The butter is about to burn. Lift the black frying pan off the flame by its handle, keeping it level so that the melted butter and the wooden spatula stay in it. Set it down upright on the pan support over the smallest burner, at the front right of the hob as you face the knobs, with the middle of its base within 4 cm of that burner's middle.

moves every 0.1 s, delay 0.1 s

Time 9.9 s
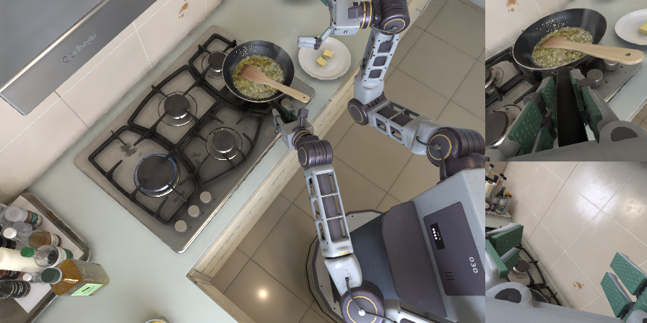C570 R534679412400507503500465594112e608772401 L530755383470554579594501535024e574741242

L501499498498500499526
hold
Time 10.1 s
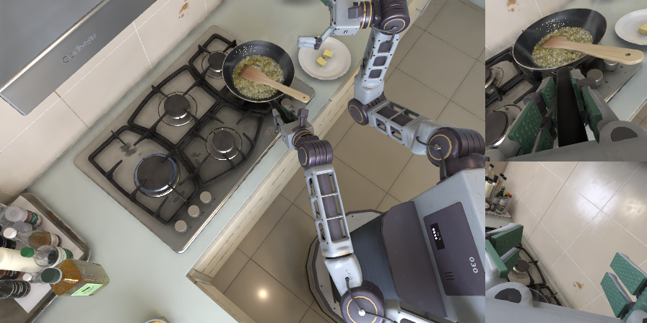C570 R533679412400507503500465594112e608772401 L530755383470554579594501535024e575741242

hold
hold
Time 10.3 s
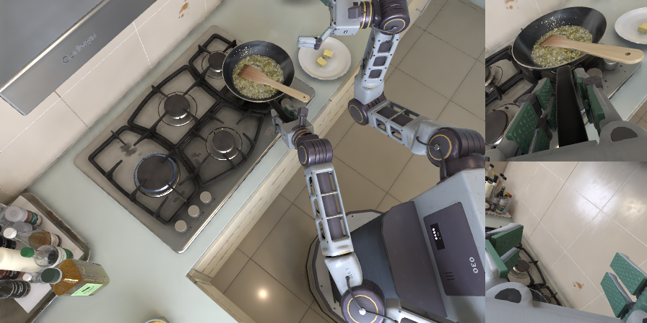C570 R534679412400507503500465594112e608772401 L530755383471556578594500535043e575740243

hold
hold
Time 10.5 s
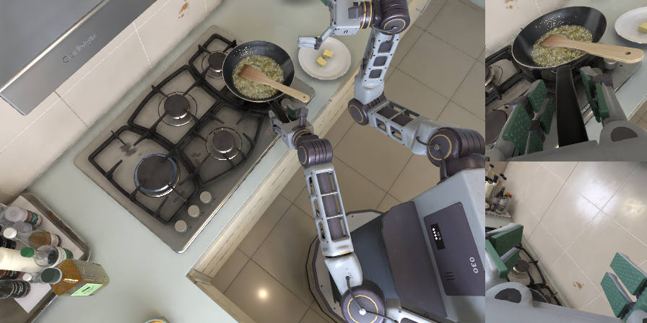C570 R534679412400507503500465594112e608772401 L530755383471556578594500535050e575740243

L502497498500500501509
L503493496
